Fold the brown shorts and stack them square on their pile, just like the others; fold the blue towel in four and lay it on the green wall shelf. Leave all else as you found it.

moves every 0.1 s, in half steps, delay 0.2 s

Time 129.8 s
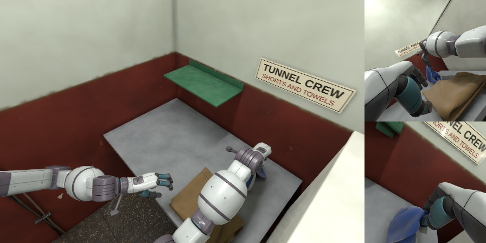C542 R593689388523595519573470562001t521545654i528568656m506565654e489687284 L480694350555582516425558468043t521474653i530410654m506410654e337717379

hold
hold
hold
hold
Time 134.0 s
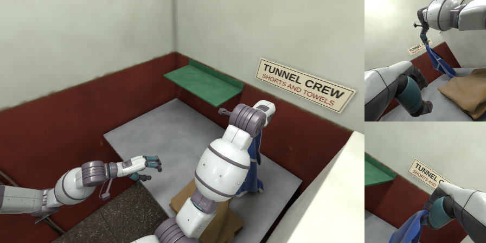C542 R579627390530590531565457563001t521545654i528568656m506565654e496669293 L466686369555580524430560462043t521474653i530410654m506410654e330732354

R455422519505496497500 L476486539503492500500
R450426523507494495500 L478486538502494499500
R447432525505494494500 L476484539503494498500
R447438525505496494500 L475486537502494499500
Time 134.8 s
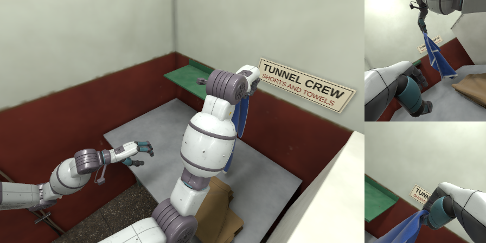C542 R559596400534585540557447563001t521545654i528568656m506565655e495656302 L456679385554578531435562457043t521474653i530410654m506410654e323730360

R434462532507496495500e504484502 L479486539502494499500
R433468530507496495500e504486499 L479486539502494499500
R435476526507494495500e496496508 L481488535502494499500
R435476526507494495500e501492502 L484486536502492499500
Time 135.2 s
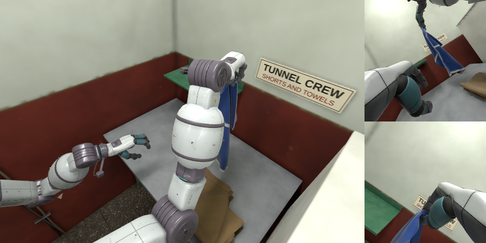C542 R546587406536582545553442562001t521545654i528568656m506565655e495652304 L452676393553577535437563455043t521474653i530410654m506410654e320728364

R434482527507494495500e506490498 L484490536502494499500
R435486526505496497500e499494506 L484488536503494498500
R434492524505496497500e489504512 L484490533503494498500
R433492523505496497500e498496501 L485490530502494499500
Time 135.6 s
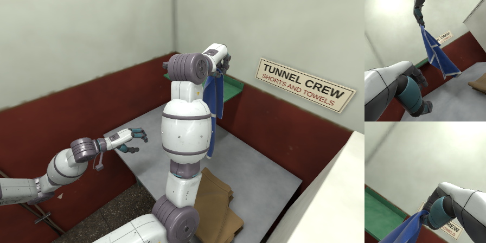C542 R533582412538578550549438561001t521545654i528568656m506565654e495650304 L448674401552577538440564453043t521474653i530410654m506410654e318726367

R434494522505496497500e505494494 L485490530502494499500
R439498518505496497500 L488490528503494500500
R441504517505496497500 L490492527
R444502517505496497500e490508510 L490490527502496499500
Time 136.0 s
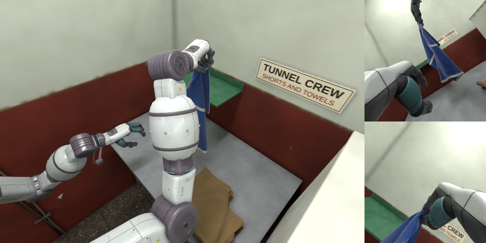C542 R519580417539575553546434560001t521546654i528568656m506565654e495650305 L444672408551575541442566452043t521474653i530410654m506410654e315725368

R445504516502496496500e503496498 L488492525502496499500
R450504513502496496500e510488490 L491494521502496499500
R455504509503498498500e505496497 L494494519502496499500
R463504506504498499500 L494494516
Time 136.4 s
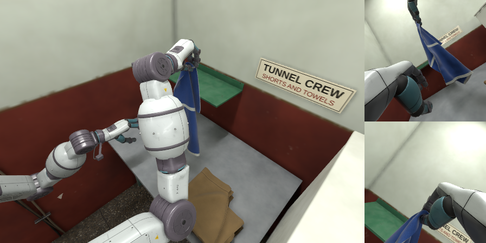C542 R507580421540572556542431559001t521546654i528568656m506565654e493651307 L442670413550575544444566451043t521474653i530410654m506410654e314724370

R479506505 L497498510500498500500
R492500503500498500500
hold
hold
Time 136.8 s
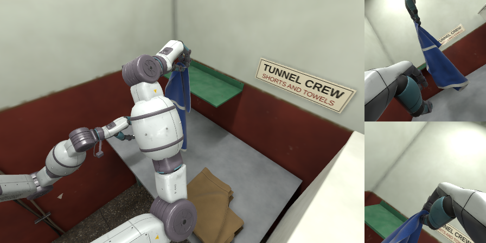C542 R499581422540571558540429558000t521546654i528568656m506565654e493651306 L441669417550574545445567450043t521474653i530410654m506410654e314723372

hold
hold
hold
hold
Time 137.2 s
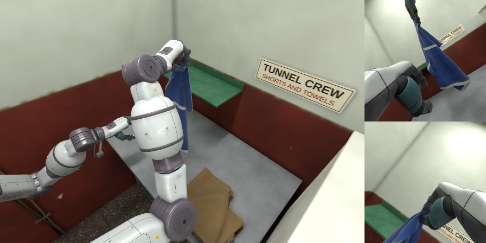C542 R499581422540571558540429558000t521546654i528568656m506565654e493651307 L441669417549574545445567450043t521474653i530410654m506410654e314723371

hold
hold
hold
hold
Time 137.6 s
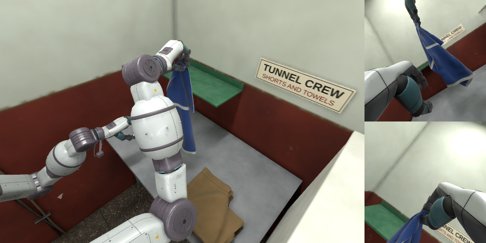C542 R499581423540571558540430559000t521546654i528568656m506565654e493651307 L441669417549574545445567450043t521474653i530410654m506410654e314723371

hold
hold
hold
hold
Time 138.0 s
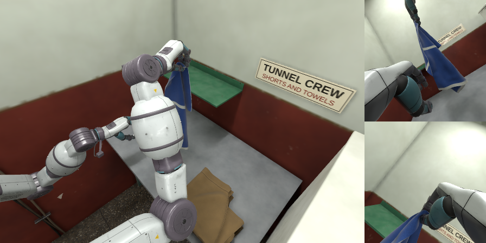C542 R499581423540571558540430559000t521546654i528568656m506565654e493651307 L441669417549574545445567450043t521474653i530410654m506410654e314723371

hold
hold
hold
hold
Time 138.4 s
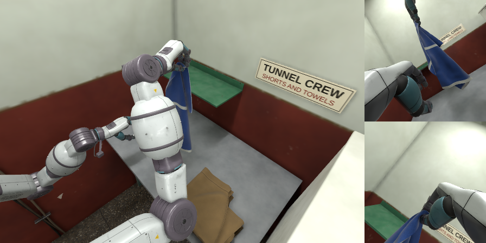C542 R499581423540571558540430559000t521546654i528568656m506565654e493651307 L441669417549574545445567450043t521474653i530410654m506410654e314723371

hold
hold
hold
hold
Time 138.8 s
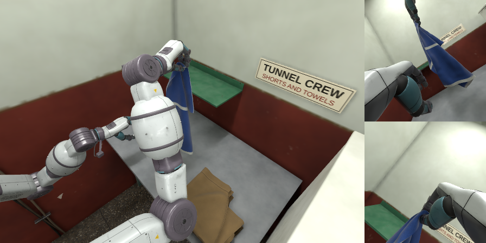C542 R499581423540571558540430559000t521546654i528568656m506565654e493651307 L441669417549574545445567450043t521474653i530410654m506410654e314723371

hold
hold
hold
hold
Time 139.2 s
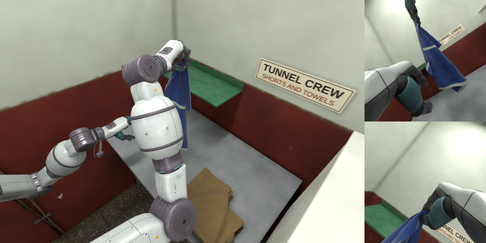C542 R499581423540571558540430559000t521546654i528568656m506565654e493651307 L441669417549574545445567450043t521474653i530410654m506410654e314723371

hold
hold
hold
hold
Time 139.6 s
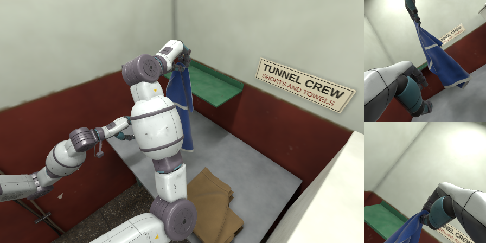C542 R499581423540571558540430559000t521546654i528568656m506565654e493651307 L441669417549574545445567450043t521474653i530410654m506410654e314723371

hold
hold
hold
hold
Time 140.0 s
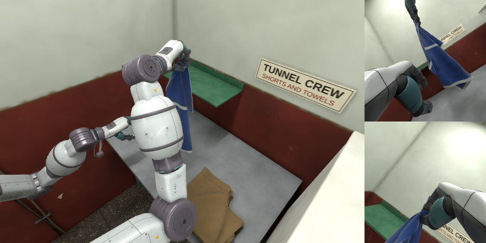C542 R499581423540571558540430559000t521546654i528568656m506565654e493651307 L441669417549574545445567450043t521474653i530410654m506410654e314723371

hold
hold
hold
hold
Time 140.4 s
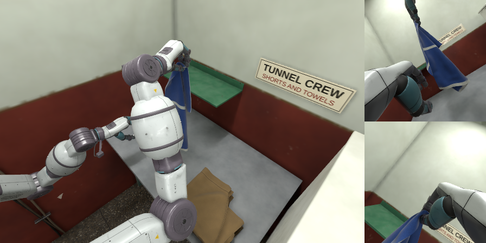C542 R499581423540571558540430559000t521546654i528568656m506565654e493651307 L441669417549574545445567450043t521474653i530410654m506410654e314723371

hold
hold
hold
hold
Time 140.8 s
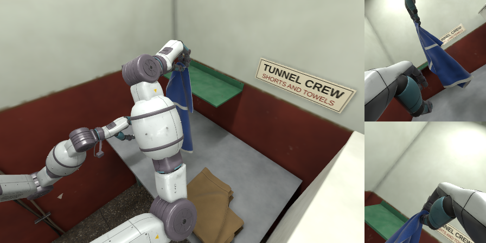C542 R499581423540571558540430559000t521546654i528568656m506565654e493651307 L441669417549574545445567450043t521474653i530410654m506410654e314723371

hold
hold
hold
hold
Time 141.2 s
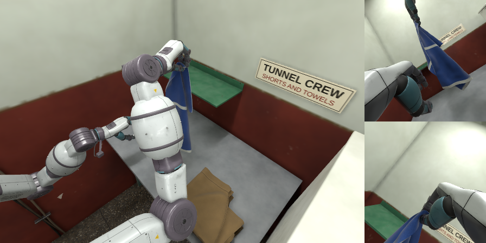C542 R499581423540571558540430559000t521546654i528568656m506565654e493651307 L441669417549574545445567450043t521474653i530410654m506410654e314723371

hold
hold
hold
hold
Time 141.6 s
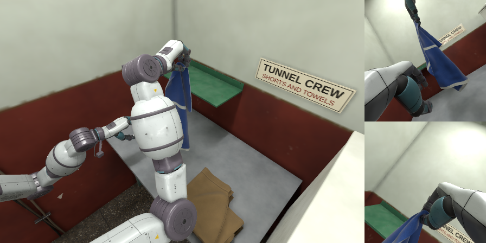C542 R499581423540571558540430559000t521546654i528568656m506565654e493651307 L441669417549574545445567450043t521474653i530410654m506410654e314723371

hold
hold
hold
hold
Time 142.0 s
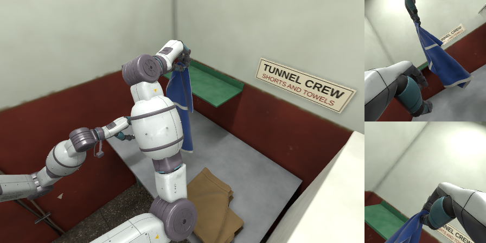C542 R499581423540571558540430559000t521546654i528568656m506565654e493651307 L441669417549574545445567450043t521474653i530410654m506410654e314723371

hold
hold
hold
hold
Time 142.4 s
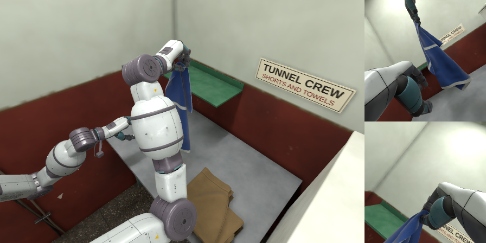C542 R499581423540571558540430559000t521546654i528568656m506565654e493651307 L441669417549574545445567450043t521474653i530410654m506410654e314723371

hold
hold
hold
hold
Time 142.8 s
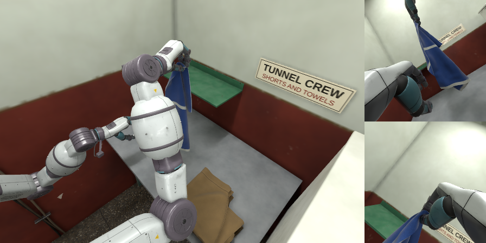C542 R499581423540571558540430559000t521546654i528568656m506565654e493651307 L441669417549574545445567450043t521474653i530410654m506410654e314723371

hold
hold
hold
hold
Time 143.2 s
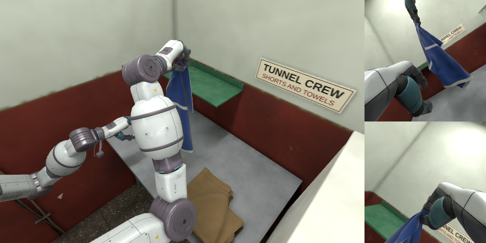C542 R499581423540571558540430559000t521546654i528568656m506565654e493651307 L441669417549574545445567450043t521474653i530410654m506410654e314723371

L501502509493502497500t500503500i500497500m500497500
L503504518487502495500
L504506524481504491500
L504506524480504489500
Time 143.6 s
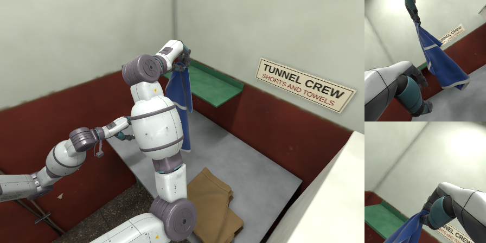C542 R499581423540571558540430559000t521546654i528568656m506565654e493651307 L441669417550574545445567450043t521474653i530410654m506410654e314723372

L506508525479506488500
L507508527476506487500
L509510530474506487500
L510510532472506485500
